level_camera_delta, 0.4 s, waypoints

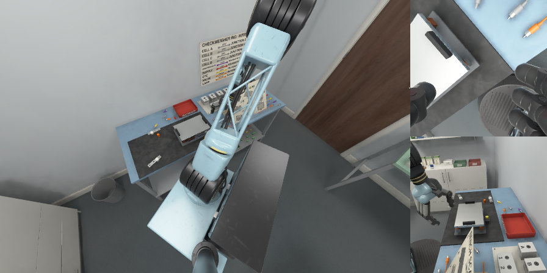R 113 737 712, -27 96 7, 93 28 -25, 88, tips 0 -62 176, 30 49 178, 0 49 178, -30 49 178. Base. Camera 967, 0 82 57, 100 0 0

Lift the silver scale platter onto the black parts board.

R405510552499419515467t500516500i500481500m500481500r500481500 B500500499
